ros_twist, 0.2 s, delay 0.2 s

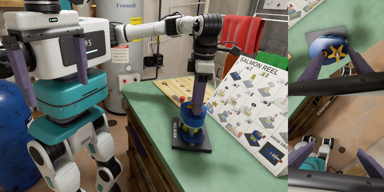R 297 -226 290, 0 0 -100, 0 -100 0, 128. L 534 110 160, 0 0 -100, 37 -93 0, 72. Base. Camera 670 -462 476, -46 76 -45, 85 52 1

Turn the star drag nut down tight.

right_twist: {linear: {x: 0.000, y: 0.000, z: 0.000}, angular: {x: 0.00, y: 0.00, z: 0.00}}
right_gripper: {position: 0.128}
left_twist: {linear: {x: -0.004, y: -0.002, z: 0.000}, angular: {x: 0.00, y: -0.01, z: 1.94}}
left_gripper: {position: 0.072}
cmd_vel: {linear: {x: 0.000, y: 0.000}, angular: {z: 0.00}}
